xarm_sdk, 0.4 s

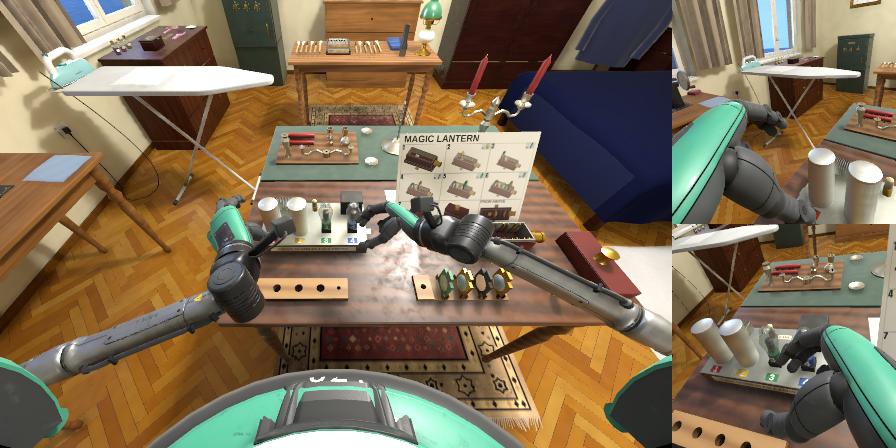R 400 -62 211, 1 74 -67, 100 -2 -1, 52, tips 15 13 124, 24 80 125, 6 80 125, -10 40 66, -21 39 60. L 398 169 256, 69 -13 -71, -55 -72 -42, 90, tips 15 5 125, 24 -100 125, 7 -100 125, -10 -41 65, -22 -40 58. Base. Head 0 50. Camera 64 0 646, 64 0 -77, 0 -100 0
right.set_servo_cartesian([399.5, -62.1, 211.3, -179.2, -47.8, 88.1])
right.set_gripper_position(459)
right.move_thumb(15.2, 13.4, 124.4)
right.move_index(23.6, 80.3, 125.4)
right.move_middle(5.9, 80.3, 125.4)
right.move_ring(-9.9, 40.2, 66.1)
right.move_little(-21.5, 39.3, 59.6)
left.set_servo_cartesian([398.1, 168.8, 256.3, -149.6, -34.8, -56.1])
left.set_gripper_position(797)
left.move_thumb(15.3, 5.4, 124.5)
left.move_index(24.2, -99.5, 125.1)
left.move_middle(6.6, -99.7, 125.5)
left.move_ring(-9.7, -41.0, 64.6)
left.move_little(-21.6, -40.2, 58.0)
base.move(0.0, 0.0, 0.0)
head.move(-0.1, 49.9)

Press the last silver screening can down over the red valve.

right.set_servo_cartesian([400.0, -62.2, 211.4, -179.2, -47.7, 88.1])
right.set_gripper_position(462)
right.move_thumb(15.3, 13.2, 124.4)
right.move_index(23.6, 79.9, 125.4)
right.move_ring(-10.0, 40.2, 65.7)
right.move_little(-21.0, 39.6, 58.9)
left.set_servo_cartesian([377.7, 165.2, 265.4, -146.1, -33.1, -59.5])
left.move_thumb(15.1, 5.2, 124.5)
left.move_index(24.2, -99.7, 125.1)
left.move_middle(6.6, -99.7, 124.6)
left.move_ring(-9.7, -40.0, 65.6)
left.move_little(-21.6, -39.2, 59.0)
base.move(0.1, 0.1, 0.0)
